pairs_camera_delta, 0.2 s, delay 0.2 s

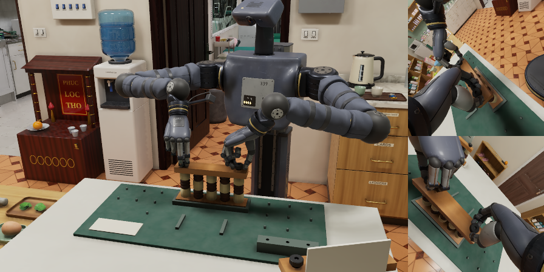R -60 74 1193, 2 94 35, 2 35 -94, 18, tips 13 30 124, 23 64 125, 6 63 125, -10 41 59, -21 40 54. L 104 86 1155, 2 94 34, 90 13 -42, 18, tips 18 -30 123, 24 -62 124, 6 -64 124, -10 -40 59, -21 -40 53. Base. Camera 630, -2 -94 -35

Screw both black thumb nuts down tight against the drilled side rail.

R: position x=+1 y=+2 z=+0 rotation rx=+0.2 ry=+42.6 rz=+16.1 grip=-14 thumb thumb_x=+4 thumb_y=+7 thumb_z=-1 index index_x=+0 index_y=-2 index_z=+0 middle middle_x=+0 middle_y=-3 middle_z=-1 ring ring_x=+0 ring_y=+1 ring_z=-2 little little_x=+0 little_y=+1 little_z=-2 | L: position x=-1 y=+1 z=-1 rotation rx=+1.0 ry=+42.9 rz=+15.9 grip=-15 thumb thumb_x=-2 thumb_y=-8 thumb_z=-2 index index_x=+0 index_y=+3 index_z=-2 middle middle_x=+0 middle_y=+3 middle_z=-1 ring ring_x=+0 ring_y=-1 ring_z=-2 little little_x=+0 little_y=-1 little_z=-2 | base forward=+0 left=+0 turn_left=+0.0
